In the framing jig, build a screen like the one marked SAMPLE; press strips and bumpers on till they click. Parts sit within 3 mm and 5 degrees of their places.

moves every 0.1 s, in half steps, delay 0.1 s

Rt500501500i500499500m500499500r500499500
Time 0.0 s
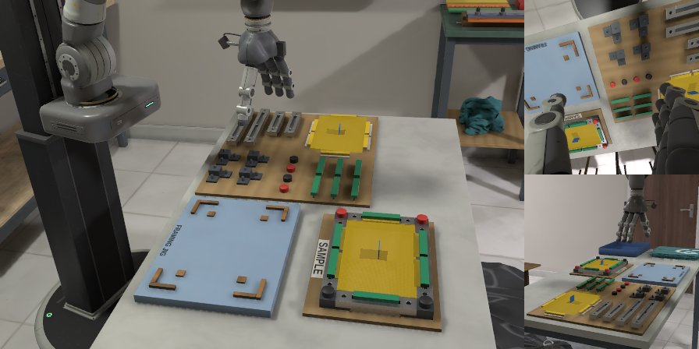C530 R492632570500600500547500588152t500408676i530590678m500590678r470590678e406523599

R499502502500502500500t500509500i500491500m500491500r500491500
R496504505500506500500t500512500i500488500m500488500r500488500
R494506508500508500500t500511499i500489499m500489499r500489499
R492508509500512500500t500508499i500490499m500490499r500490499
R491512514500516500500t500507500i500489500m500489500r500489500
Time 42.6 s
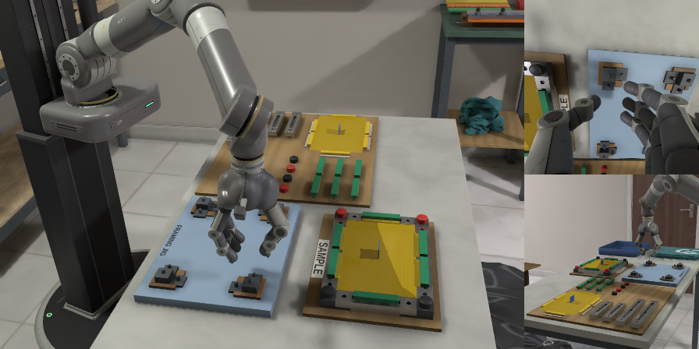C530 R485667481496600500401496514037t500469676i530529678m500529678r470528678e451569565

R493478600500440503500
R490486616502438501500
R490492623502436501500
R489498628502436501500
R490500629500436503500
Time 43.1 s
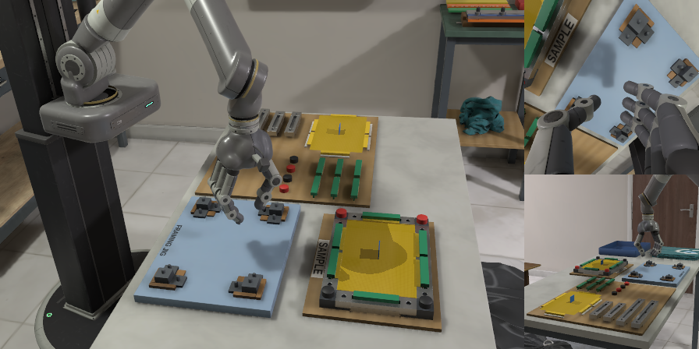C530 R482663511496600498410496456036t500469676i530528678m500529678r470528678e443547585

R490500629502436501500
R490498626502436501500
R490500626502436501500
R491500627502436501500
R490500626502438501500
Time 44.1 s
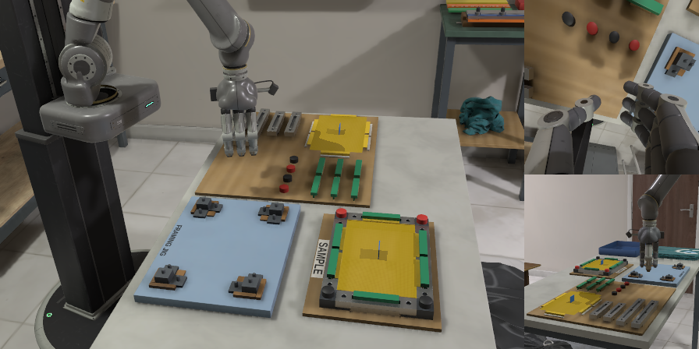C530 R477663582501600495513495401036t500469676i530528678m500529678r470528678e414524611

R489500628502438501500
R490500626502438501500
R490502626502436501500
R490506626503436500500
R491512625503436500500
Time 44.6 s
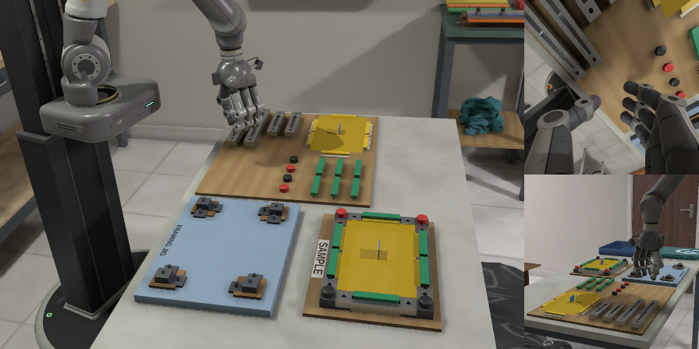C530 R474664618503600495568495427036t500469676i530528678m500529678r470528678e406521617

R490520623502438501500
R492528617502446501500
R492532607503454500500
R493534590503464500500
R495534573503476500500
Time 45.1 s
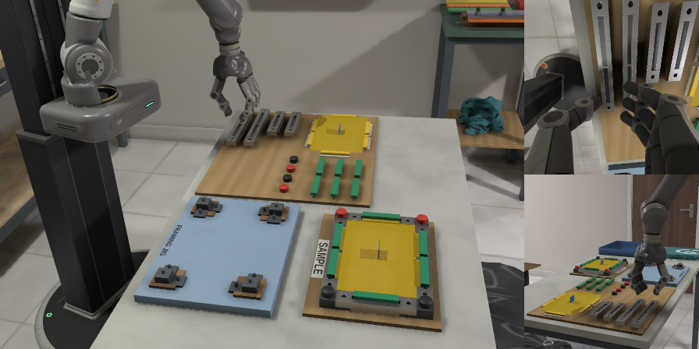C530 R471670650504600498596495472036t500469676i530528678m500529678r470528678e410524626

R498530553503488500500e522516533
R498524537e516514528
R498516519
R499510504
R501506498
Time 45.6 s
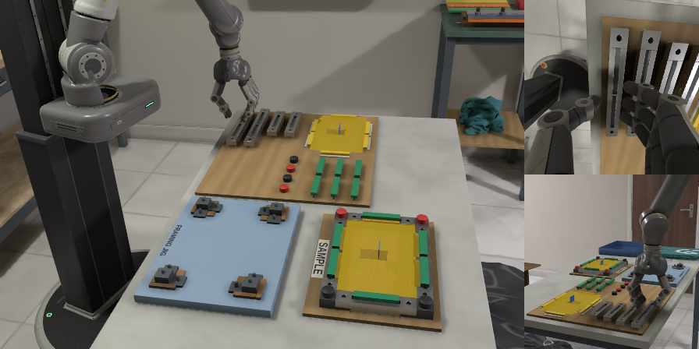C530 R470677661505600499598495480036t500469676i530528678m500529678r470528678e416528634

R501504498
hold
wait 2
R500500500
R503502500
R506506499
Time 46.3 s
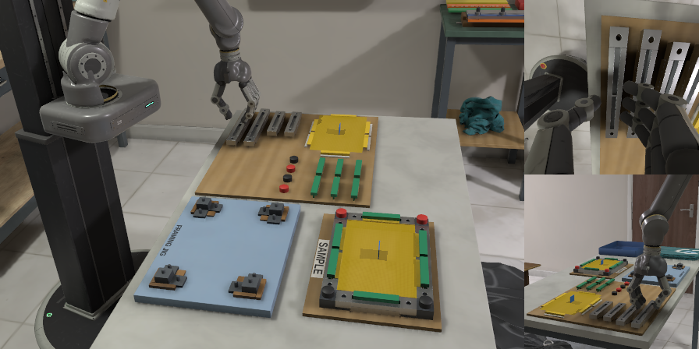C530 R470678661505600499598495479036t500469676i530528678m500529678r470528678e417528634

R506510499
R503516500
R500518500
R500520500
R498518499
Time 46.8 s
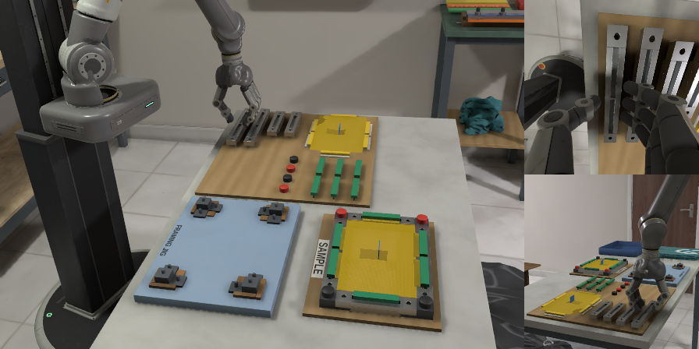C530 R471681661505600499598495479036t500469676i530528678m500529678r470528678e420530635

R497516500
R494512501t500504500i500495500m500495500r500496500
R494508501t500511500i500494500m500489500r500498500
R497504500t500502500i500498500m500499500r500499500
Rt500505498i500497499m500498499r500497499
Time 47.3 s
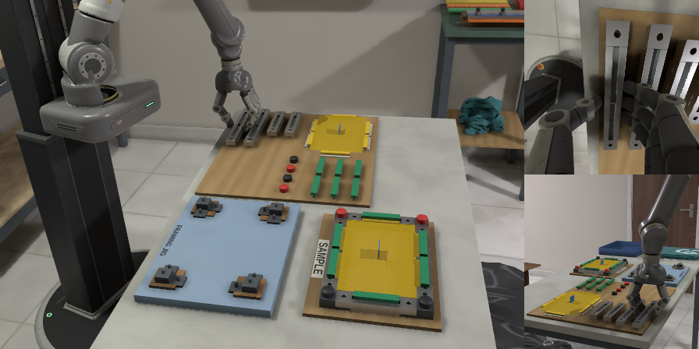C530 R471685661505600499598495479030t500473676i530526679m500525679r470527678e422532637

Rt500511495i500494497m500495497r500493498
Rt500517492i500491496m500491496r500491497
Rt500516494
Rt500518494i500489497m500489497r500489497
R500492500t500517494
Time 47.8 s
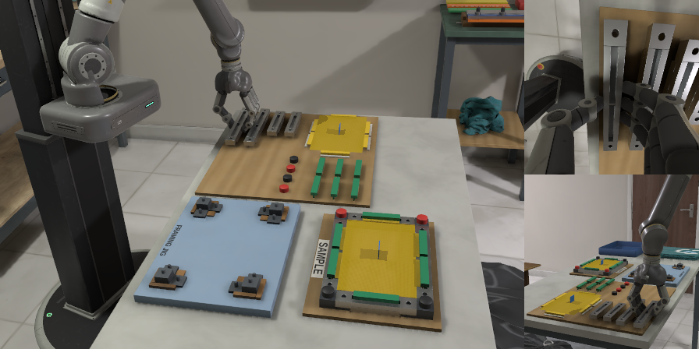C530 R471686661505600499598495479025t500476674i530524677m500524677r470525677e423532637

R500484500
R500474500
R500466497
R497456485
R496450471
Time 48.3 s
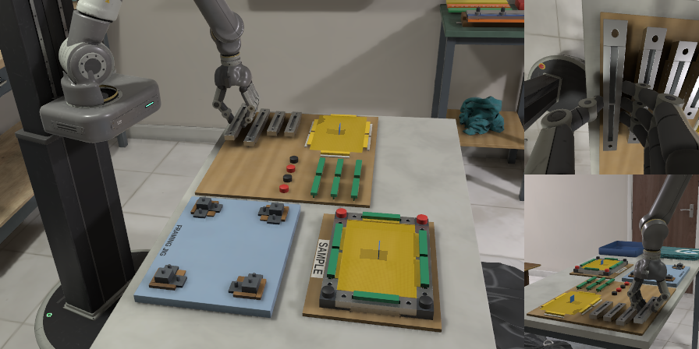C530 R471681661505600499598495479024t500476675i530523677m500524678r470524677e419529635

R494450454
R494454438497500500500
R493458420
R489464406
R489474393
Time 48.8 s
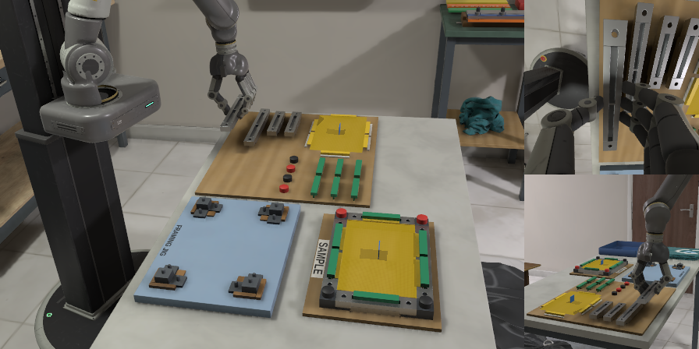C530 R469668646505600498598495480024t500476675i530523677m500524678r470524677e407522624

R488480385
R485488382
R485494382
R485496382496502502500
R484498384
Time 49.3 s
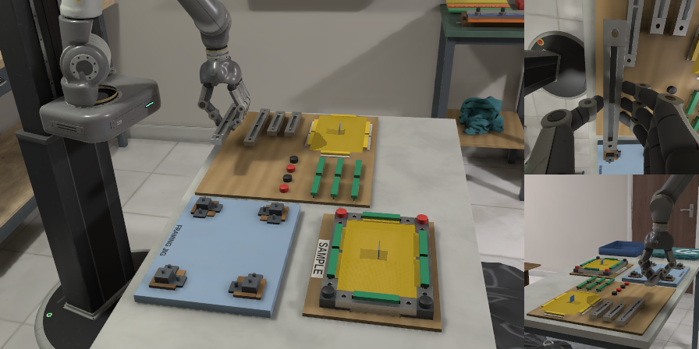C530 R465663614505600499598495480024t500476675i530523677m500524678r470524677e397519614

R482500382497500500500
R484500381
R482498382
R481498381497500500500
R480500383
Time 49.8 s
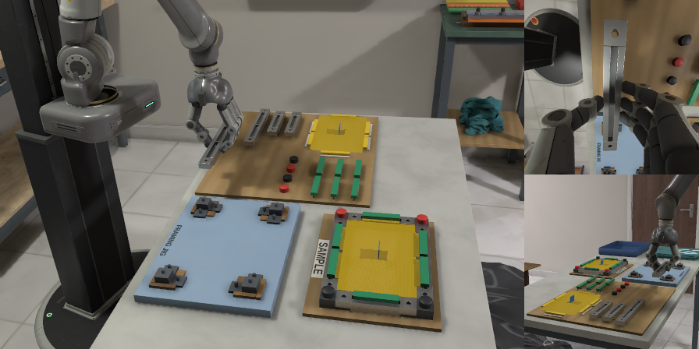C530 R461663582505600498598495479024t500476675i530523677m500524678r470524677e397519608

R480500383
R478500384497500500500
R477502383
R475506382
R476512384497500500500
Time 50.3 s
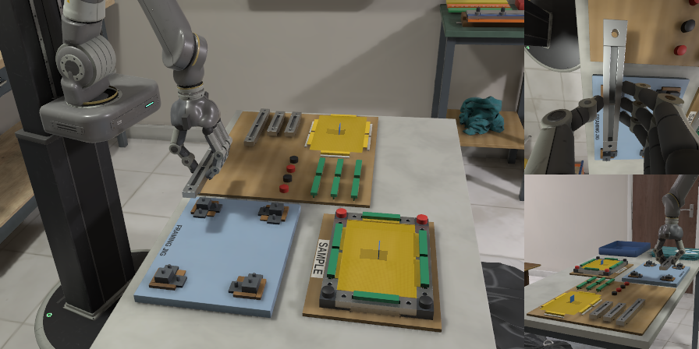C530 R455663549504600497598495479024t500476675i530523677m500524678r470524677e404522599

R476520393e542524452
R479526403497500500500
R482530418
R485532433
R491528451
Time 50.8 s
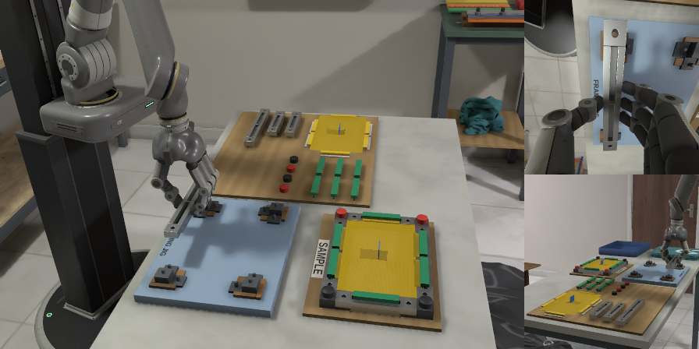C530 R448669520504600496598495479024t500476675i530523677m500524678r470524677e414529584

R494522467
R495514483
R499508494
R502506501
hold
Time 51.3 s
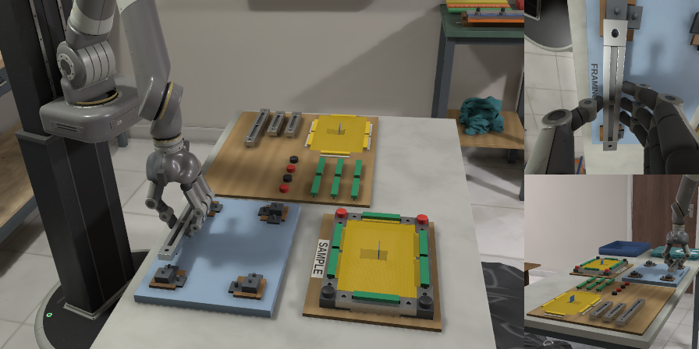C530 R447675512504600496598495479024t500476675i530523677m500524678r470524677e418533577

R499502502
hold
R500500500
hold
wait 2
R500504500498502499500
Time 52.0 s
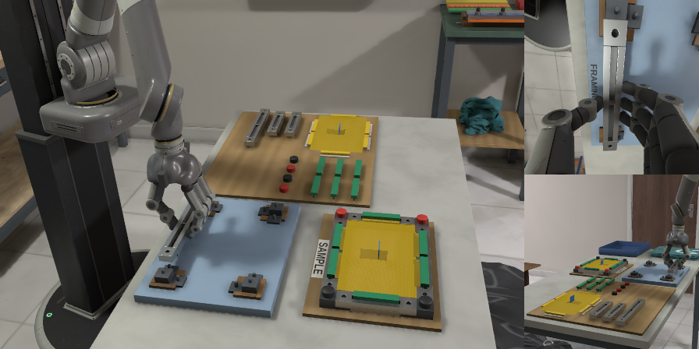C530 R447676512504600496598495479024t500476675i530523677m500524678r470524677e418534576

R500508500498504499500
R500510500
R500508500
R500506500i500490497m500490497r500489496
R500504503
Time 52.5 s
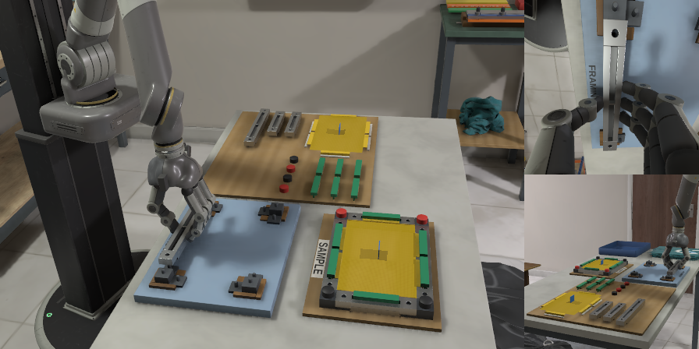C530 R447678512505600495597494478024t500476675i530523677m500524678r470524677e419534575

R500504503
R500506500503500500500
R498510499
R500510497504500498500
R501510498
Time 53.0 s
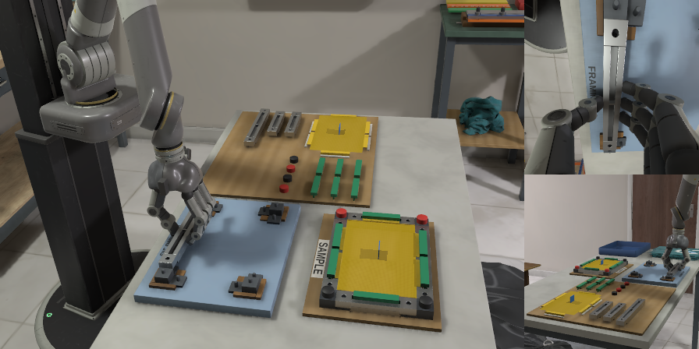C530 R447681512505600497597495478024t500476675i530523678m500523678r470524677e420535574

R500508500
R500508500
R500506500
R500502500501500498500
R500500500
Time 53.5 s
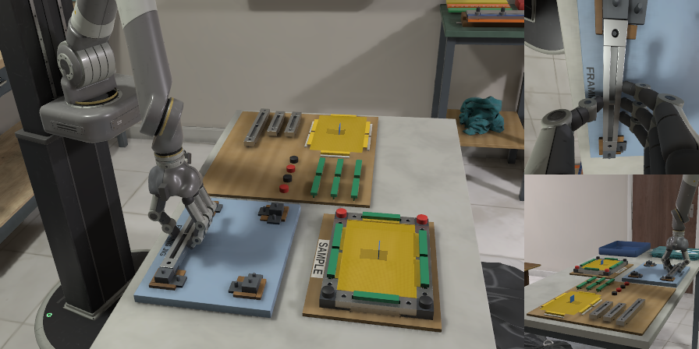C530 R447683512505600498597494478024t500476675i530523678m500523678r470524677e420537571

hold
hold
R500502500t500509498i500495499m500495499r500494499
Rt500499500i500499500m500499500r500499500
R499500502t500499500i500501500m500501500r500501500
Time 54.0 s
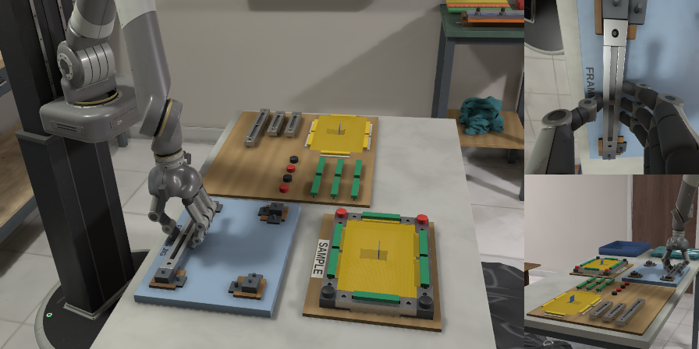C530 R447683512506600498597494478025t500475675i530523678m500524678r470524677e420537571

R499498502t500498500i500503500m500503500r500503500
R499492502t500497500i500504500m500504500r500503500
R500482500
R500470500
R502462501
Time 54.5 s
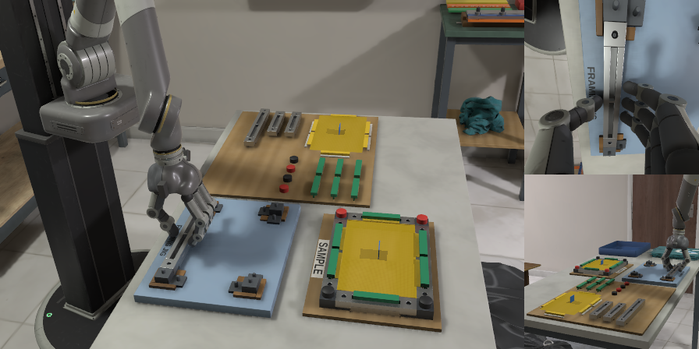C530 R447680512506600498597494478033t500472675i530528678m500528678r470527678e419536572

R504454514t500499500
R507450529t500498500
R512454546500500503500r500501500
R515460561
R520468576
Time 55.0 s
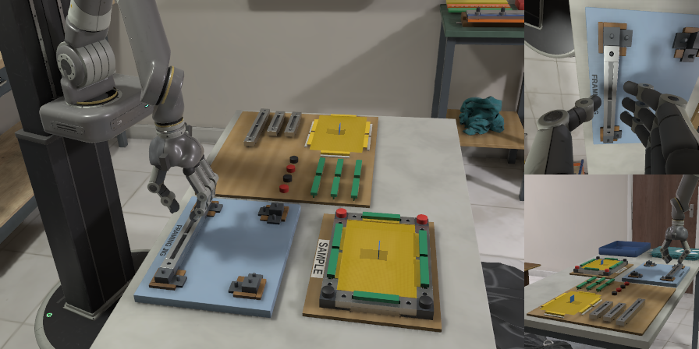C530 R449668520505600498597494478035t500470675i530528678m500528678r470528678e414529582

R523478591
R526488604
R530494612
R530496615
R530498615
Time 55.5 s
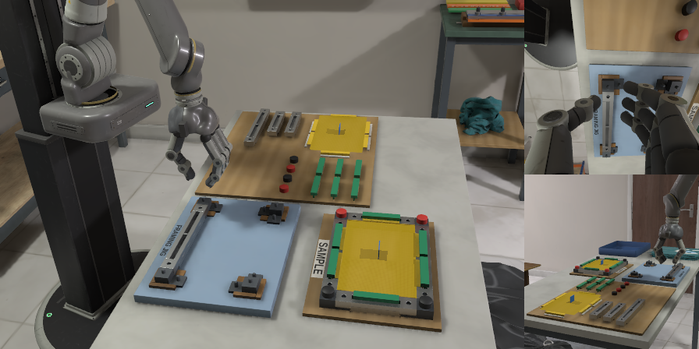C530 R456663548505600498597494477036t500469675i530528678m500528678r470529678e406523597

R530500615
R530500615503498500500
R529500617
R530500615
R530500615
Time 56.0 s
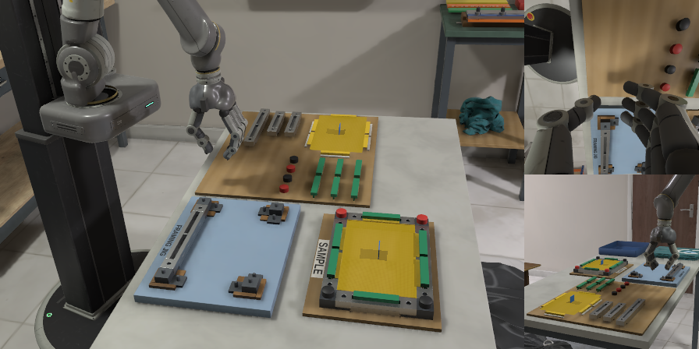C530 R464663580505600498597495478036t500469675i530528678m500528678r470529678e401520606

R528502614502500501500
R527500615
R530500615
R530504615
R530508615
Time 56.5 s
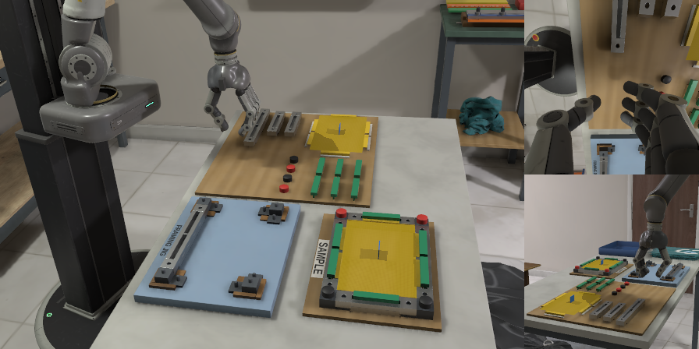C530 R472663612504600498597495478036t500469675i530528678m500528678r470529678e403521613

R530514615e535514542
R528520614
R526526607
R525530596501498498500
R522534580
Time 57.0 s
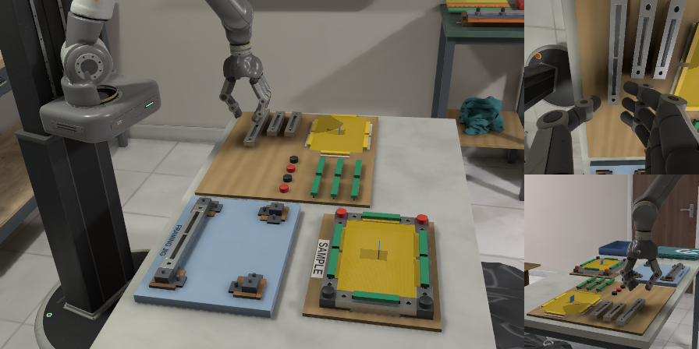C530 R480669643504600498598496478036t500469675i530528678m500528678r470529678e413525625

R516534565
R512530549
R509522533
R505516517
R502512504
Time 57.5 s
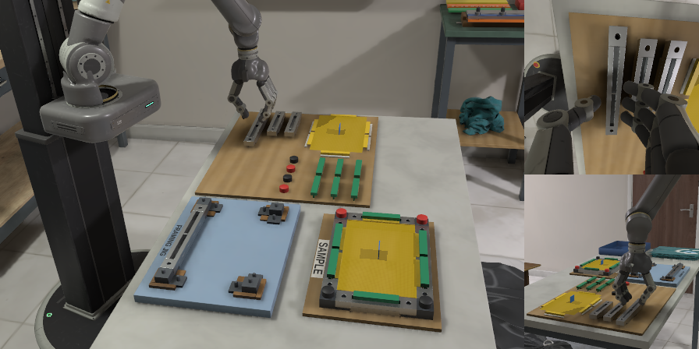C530 R484677658504600498598495479036t500469675i530528678m500528678r470529678e423531635

hold
R500502497
hold
hold
hold
R500506500
